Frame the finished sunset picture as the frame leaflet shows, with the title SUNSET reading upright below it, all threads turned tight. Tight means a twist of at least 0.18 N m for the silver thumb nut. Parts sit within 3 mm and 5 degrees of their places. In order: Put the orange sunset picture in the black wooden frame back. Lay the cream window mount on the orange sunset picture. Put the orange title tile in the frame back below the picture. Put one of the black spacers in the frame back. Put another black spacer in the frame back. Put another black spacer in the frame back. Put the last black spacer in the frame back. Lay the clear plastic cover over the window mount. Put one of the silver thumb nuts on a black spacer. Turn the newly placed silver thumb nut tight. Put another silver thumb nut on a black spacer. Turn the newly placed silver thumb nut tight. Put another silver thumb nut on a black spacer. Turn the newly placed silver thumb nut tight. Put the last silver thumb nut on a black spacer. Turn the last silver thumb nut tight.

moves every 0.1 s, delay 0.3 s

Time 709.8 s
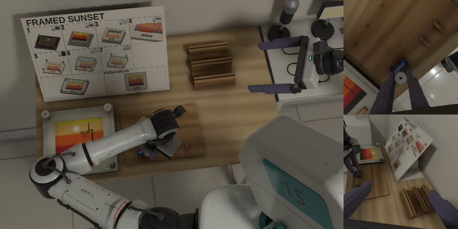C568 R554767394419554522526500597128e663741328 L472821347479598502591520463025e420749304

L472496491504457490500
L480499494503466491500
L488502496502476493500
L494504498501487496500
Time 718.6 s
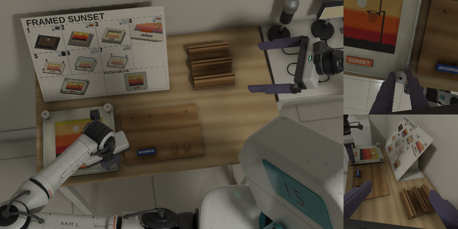C568 R554767394419554522526500597128e663741328 L450824340500600500597500525025e413730280

L500500500500552500500
L500500500500552500500
L500500500500553500500
L500500500500553500500
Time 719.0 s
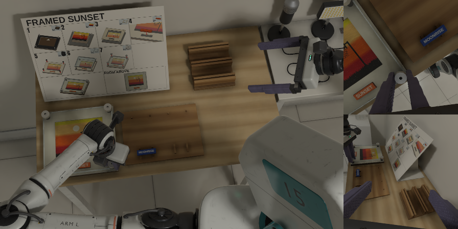C568 R554767394419554522526500597128e663741328 L450824340500600500586500450025e413730280

L500500500500552500500
L500500500500552500500
L500500500500552500500
L500500500500552500500
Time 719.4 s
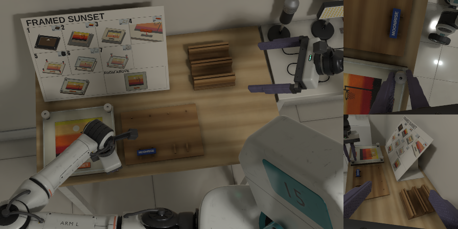C568 R554767394419554522526500597128e663741328 L450824340500600500525500403025e413730280

L500500500500552500500
L500500500500552500500
L500500500500553500500
Re500500499 L500500500500553500500e500502498
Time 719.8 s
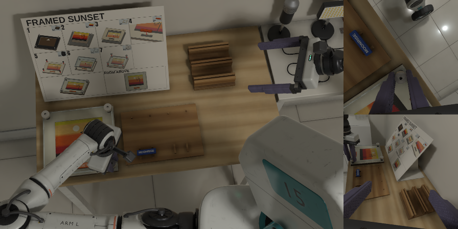C568 R554767394419554522526500597128e663741328 L450824340500600500450500414025e413730280

L500500500500552500500
L500499500500552500500
L500499500500549500510
L500499500500530500507
